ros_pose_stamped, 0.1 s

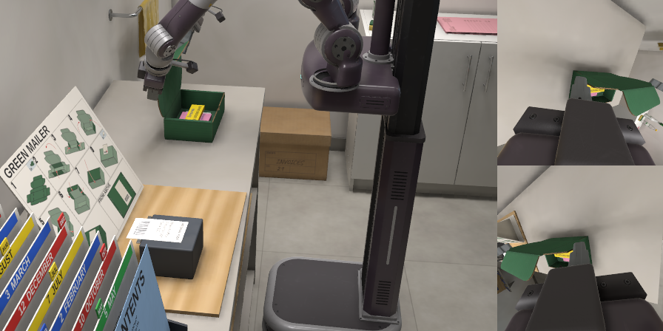R 541 -179 172, 25 48 -84, 1 -87 -50, 0. L 541 196 171, 25 -48 -84, 0 -87 50, 0. Base. Camera 98 1845 881, 10 -87 -48, -99 -12 2
right_pose: {position: {x: 0.5409, y: -0.1794, z: 0.1723}, orientation: {x: -0.958, y: 0.030, z: -0.125, w: 0.257}}
right_gripper: {position: 0.0000}
left_pose: {position: {x: 0.5411, y: 0.1964, z: 0.1707}, orientation: {x: 0.959, y: 0.034, z: 0.121, w: 0.255}}
left_gripper: {position: 0.0000}
base: {forward: 0.0000, left: 0.0000, turn_left: 0.000}

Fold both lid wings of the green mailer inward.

right_pose: {position: {x: 0.5407, y: -0.1749, z: 0.1721}, orientation: {x: -0.958, y: 0.030, z: -0.124, w: 0.257}}
left_pose: {position: {x: 0.5409, y: 0.1912, z: 0.1705}, orientation: {x: 0.959, y: 0.034, z: 0.121, w: 0.255}}
left_gripper: {position: 0.0001}
base: {forward: 0.0000, left: 0.0001, turn_left: 0.000}
